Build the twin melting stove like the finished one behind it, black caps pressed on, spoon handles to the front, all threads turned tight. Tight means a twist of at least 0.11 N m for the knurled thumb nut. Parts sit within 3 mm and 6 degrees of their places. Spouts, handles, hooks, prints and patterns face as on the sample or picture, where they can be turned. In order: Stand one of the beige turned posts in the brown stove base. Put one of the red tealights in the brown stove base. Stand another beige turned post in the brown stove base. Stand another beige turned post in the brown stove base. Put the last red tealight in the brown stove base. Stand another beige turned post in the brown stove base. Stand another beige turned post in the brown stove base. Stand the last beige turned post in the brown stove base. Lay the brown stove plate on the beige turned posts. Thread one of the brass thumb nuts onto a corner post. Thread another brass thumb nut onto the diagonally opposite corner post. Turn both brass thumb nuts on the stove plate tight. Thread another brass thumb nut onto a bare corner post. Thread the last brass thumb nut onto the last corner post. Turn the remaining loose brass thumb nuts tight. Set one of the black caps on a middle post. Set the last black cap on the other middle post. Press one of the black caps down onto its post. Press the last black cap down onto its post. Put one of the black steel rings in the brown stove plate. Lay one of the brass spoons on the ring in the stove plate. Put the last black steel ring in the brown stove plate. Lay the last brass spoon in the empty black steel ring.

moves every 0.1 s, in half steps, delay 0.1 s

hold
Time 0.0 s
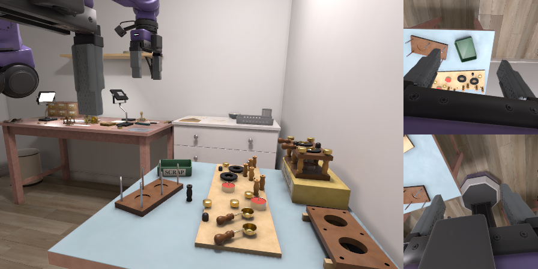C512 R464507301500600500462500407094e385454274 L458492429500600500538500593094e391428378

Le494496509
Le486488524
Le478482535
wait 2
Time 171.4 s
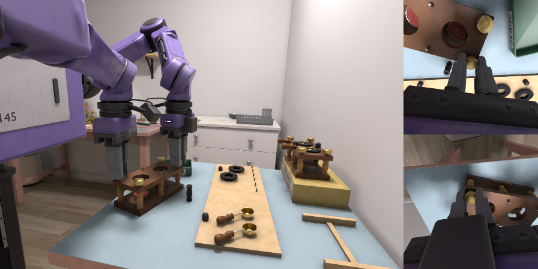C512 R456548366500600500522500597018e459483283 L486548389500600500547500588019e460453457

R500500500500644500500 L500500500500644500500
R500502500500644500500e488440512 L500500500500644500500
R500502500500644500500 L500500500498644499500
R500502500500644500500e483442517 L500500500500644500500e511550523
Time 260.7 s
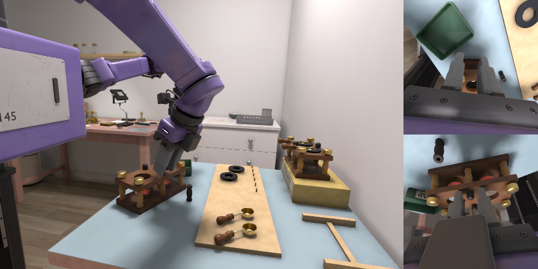C512 R479546374465591524444500417025e454459300 L489540407500600500571500430025e453474482

R496488498475500464500
R496490498476500462500
R496490500476500462500
R494492499477500465500
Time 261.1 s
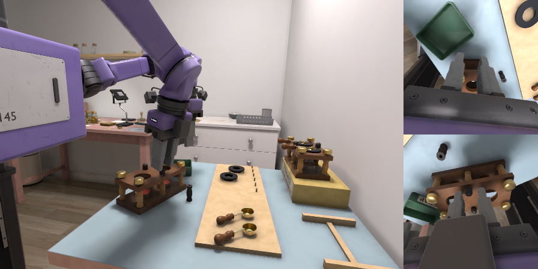C512 R478544374484598511444500417025e448448307 L489540407500600500571500430025e453474482

R496494500483500475500
hold
hold
hold
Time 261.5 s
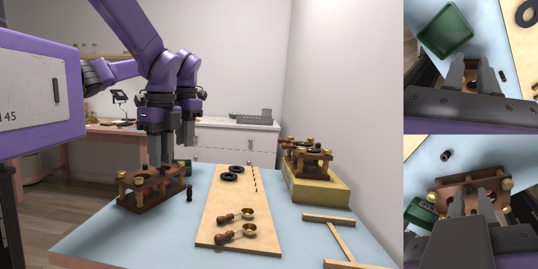C512 R478543374500600500444500417025e440441315 L489540407500600500571500430025e453474482

hold
hold
R498498499500500500475
hold
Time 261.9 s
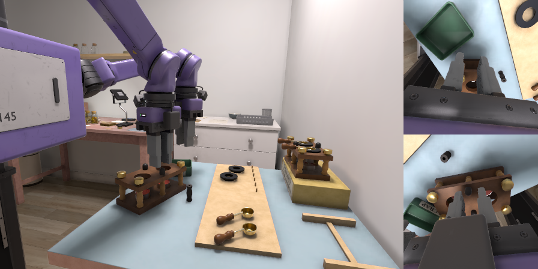C512 R478543374500600500444500417025e440441315 L489540407500600500571500430025e453474482

hold
R500500500
R500504500
R500510500e506508501
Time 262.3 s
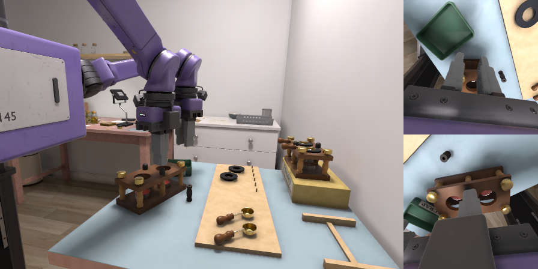C512 R478543373500600500444500417000e440441315 L489540407500600500571500430025e453474482

R500518500e508510502
R500522500e509512504
R500524500e508510506
R498524499e508510506
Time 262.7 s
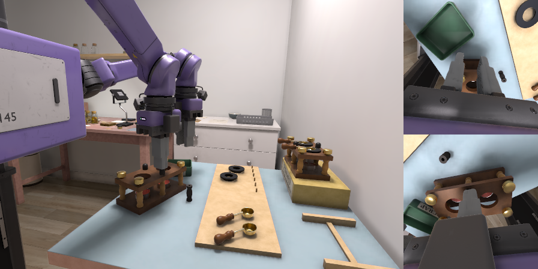C512 R478545374500600500444500417000e441442315 L489540407500600500571500430025e453475482

R498522499
R498530499
R500532500
hold
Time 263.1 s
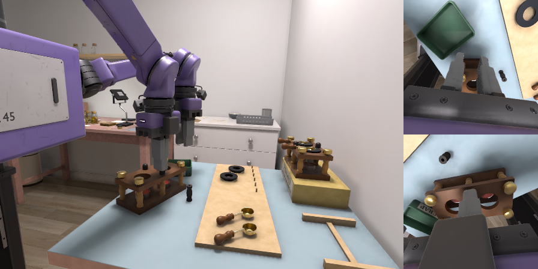C512 R478546374501600501443501418000e441442315 L489539407500600500571500430025e453475482

hold
hold
R501508498
R500490500498500504525
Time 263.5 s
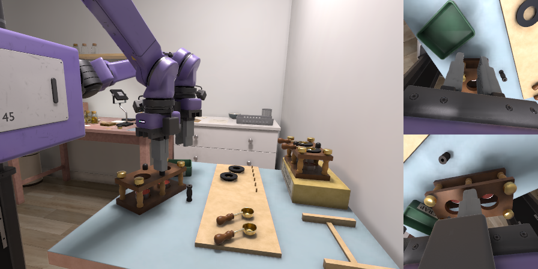C512 R478546374501600501443501418000e441443315 L489539407500600500571500430025e453475482

R500486500
hold
R498490499
hold
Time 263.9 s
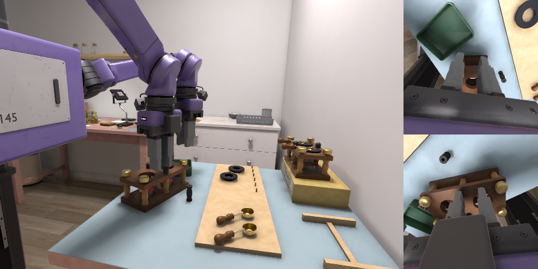C512 R478545374500600500444500417025e441442315 L489540407500600500571500430025e453475482

hold
hold
R511500514
R519500526
